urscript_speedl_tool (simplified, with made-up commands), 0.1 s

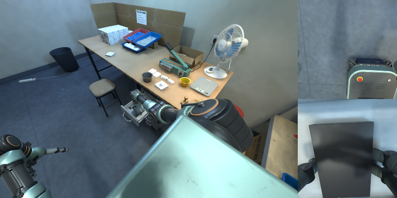R -107 800 546, -1 100 1, -71 -1 71, 67, tips 0 -46 145, 12 37 146, -12 37 146. L -516 607 97, 0 100 0, 70 0 71, 126, tips 0 75 145, 12 -74 147, -12 -74 147. Camera 815, 0 75 66, 100 0 0

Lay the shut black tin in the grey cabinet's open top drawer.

right: speedl(in_tool([-0.005, 0.000, -0.014, 0.00, 0.00, 0.00]), a=5)
right: rq_move(150)
right: set_thumb([0.000, -0.068, 0.005])
right: set_index([0.000, 0.047, 0.007])
right: set_middle([0.000, 0.053, 0.007])
left: speedl(in_tool([0.000, 0.000, 0.000, 0.00, 0.00, 0.00]), a=5)
left: rq_move(0)
left: set_thumb([0.000, 0.000, 0.000])
left: set_index([0.000, 0.000, 0.000])
left: set_middle([0.000, 0.000, 0.000])
